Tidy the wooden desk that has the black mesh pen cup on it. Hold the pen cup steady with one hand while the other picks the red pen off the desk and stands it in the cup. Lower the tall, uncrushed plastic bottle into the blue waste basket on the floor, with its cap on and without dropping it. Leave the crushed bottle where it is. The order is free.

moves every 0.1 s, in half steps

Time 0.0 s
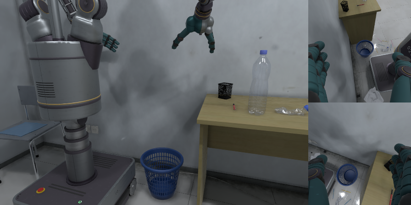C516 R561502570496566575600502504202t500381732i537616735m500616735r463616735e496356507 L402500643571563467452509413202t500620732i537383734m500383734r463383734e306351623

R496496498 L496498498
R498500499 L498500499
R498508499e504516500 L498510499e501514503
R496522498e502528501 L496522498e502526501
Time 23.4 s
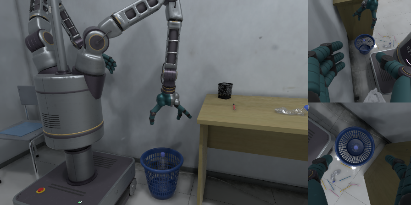C516 R517622567494594533594495533166t500399732i537659711m500593735r463664706e522431544 L402542642571562467451508413100t500566732i537438735m500438735r463438735e306394623

R534428501486466488500t500508500m500487500
R535432499486466486500t500508500m500488500
R540434497487468484500t500508500m500488500
R541436495486470481500t500508499m500488500
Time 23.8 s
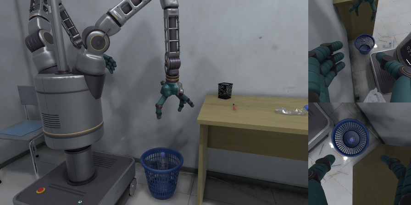C516 R525609566498597523583489555142t500407732i537659711m500578734r463664706e511415543 L402542642571562467451508413100t500566732i537438735m500438735r463438735e306394623

R542440493486470481500t500509500m500488500 L501496498
R542442493487470479500t500509500m500488500 L520496493501498503500
R544446492487470479500t500510500m500488500 L549496486501494507500
R545450490487470479500t500510500m500488500 L579496476504492512500
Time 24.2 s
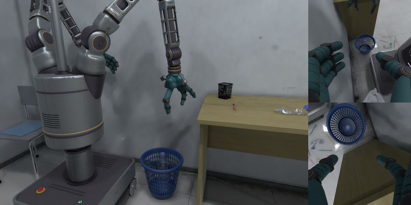C516 R535597565508599515566484573118t500418732i537659711m500564734r463664706e502405544 L409542641569565468453507412100t500566732i537438735m500438735r463438735e308393622

R546452488488470478500t500510500m500488500 L598498473505490515500
R545456486488470478500t500510500m500488500 L608498469505490515500
R545456484488470478500t500510500m500488496 L609498467504488512500
R546460488489470478500t500510500m500488489 L607500470503488510500
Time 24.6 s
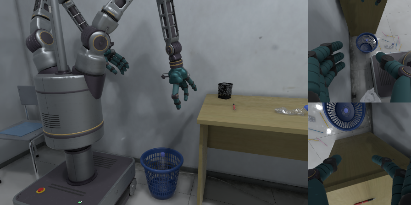C516 R546589562520597510545482587092t500429732i537659711m500549732r463664706e496399539 L431543635564572474459503409100t500566732i537437735m500437735r463437735e320390620

R545462486489470478500t500511500m500489483 L605502470503490508500
R547464485489470478500t500512500m500488480 L606502468504490506500
R545464486491468479500t500512500m500490487 L607502466503490503500e574508504
R544468483492468482500t500512500m500490493 L606504468502490501500e574512509
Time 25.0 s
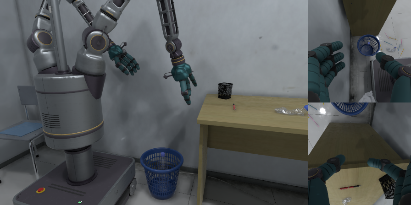C516 R556582559532594510520483596064t500441732i537659711m500534712r463664706e494396530 L454545630561576478465502406100t500566732i537437735m500437735r463437735e336390621

R544470483494468482500t500512493m500491498 L606506468503490499500
R545474484493466484500t500512486m500494499 L606506468503490499500
R544476481493466484500t500511482m500496500 L604508467501490498500
R542478483496468488500t500511481m500498500 L601506466502492496500
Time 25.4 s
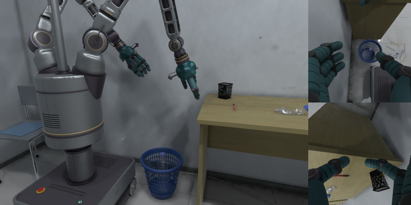C516 R566578556539591514494488599041t500457717i537659711m500527711r463664706e494396521 L477548623561577482470501404100t500566732i537437735m500437735r463437735e352394622

R538482481498470488500t500511487 L591506468502492494500
R535484484497472490500t500509493 L583502471502492494500
R532486485499474491500t500506499 L574502476500492494500
R529488486499476493500t500505501 L572500478500492496500
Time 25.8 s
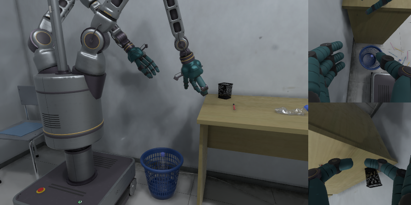C516 R573576553540589520473490596030t500467707i537659711m500526711r463664706e495397512 L494550617564576486476503403100t500566732i537437735m500437735r463437735e362400626

R528492484498476495500t500504501 L568502481500492496500
R529492482500478496500i500504496 L567500480500494494500
R526494485502478496500t500502500 L561502482502494494500e509580579
R527492483500478496500 L562496486500492494500e515578569
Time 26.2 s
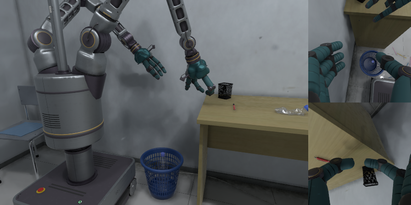C516 R580574551538589526457493590027t500471708i537657713m500526711r463664706e496400502 L508551613565575490480504402100t500566732i537437735m500437735r463437735e368410634

R528492479500478496500i500504496 L564496481498492495500e526574554
R530494480501478498500i500504496 L567498484498490495500e533572546
R531496476501476498500i500504496 L568502481500490494500e543568533
R538496470501472498500i500508493e515550415 L583502476501486492500e559572524
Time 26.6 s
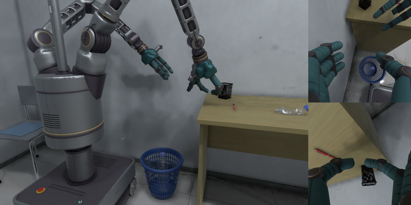C516 R586574547534589531441495581026t500471708i537655715m500526711r463664706e497405489 L523552609567574494487504401100t500566732i537437735m500437735r463437735e376421640

R545496464501466498500i500509492e518562408 L598504473501482492500e575578511
R553498455502462501500e520574404 L608506469501478492500e587582499
R556500447501462503500i500506494e524584410 L609506467502476490500e591580488
R558500442503464503500i500506494e527590418 L605508465501474487500e594580476
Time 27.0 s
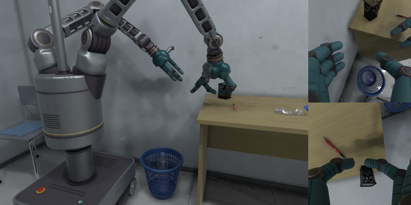C516 R598574537523590538422494562026t500471708i537659711m500526711r463664706e501418472 L545555603570572505503504400100t500566732i537437735m500437735r463437735e393434638

R558500437500464504500i500506494e532596433 L605508465502474486500e596580466
R559502429500464504500i500504496e539602447 L605512461502474486500e598584456
R561504425500466506500 L604516456502476484500
R554506431501470507500e546608473 L600518452503476482500
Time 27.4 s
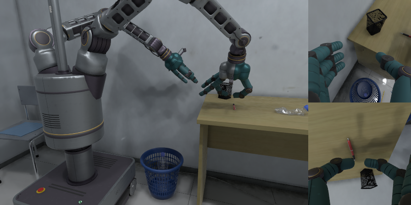C516 R610574522508591542408490539026t500471708i537658712m500526711r463664706e507436461 L567558595573566518520504402100t500566732i537437735m500437735r463437735e412448628

R542506446500476504500i500504496e541592489 L597522449504478480500
R522504468499488502500i500504496e526554500 L596522446503480477500
Ri500504496e515522506 L592524445503482477500
R498498506i500504496 L589526441505486478500
